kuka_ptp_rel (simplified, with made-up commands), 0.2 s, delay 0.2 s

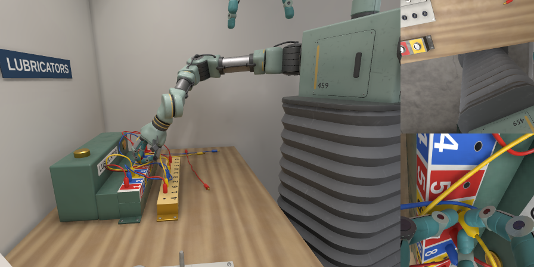R joints 91 46 -117 97 72 -84 130, 600 -385 111, 44 -40 -80, 63 -50 60, 13, tips 0 -20 146, 12 -1 143, -11 4 144. L joints 130 8 -85 85 -98 129 -54, 382 -22 518, 0 0 -100, 0 -100 0, 142, tips 0 82 147, 71 -41 147, -71 -41 147. Torso joints 475. Base. Camera 713 440 384, -39 -89 -23, -91 40 -3

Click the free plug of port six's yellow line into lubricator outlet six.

R: PTP_REL {A1 0.89, A2 0.26, A3 0.73, A4 -1.20, A5 3.66, A6 1.09, A7 -3.57}
R: GRIP(29.5)
R: SET_index({index_x 3.6, index_y 3.8, index_z 0.6})
R: SET_middle({middle_x -1.9, middle_y 1.4, middle_z 0.5})
L: PTP_REL {A1 0.01, A2 0.06, A3 0.05, A4 0.11, A5 0.02, A6 -0.01, A7 0.08}
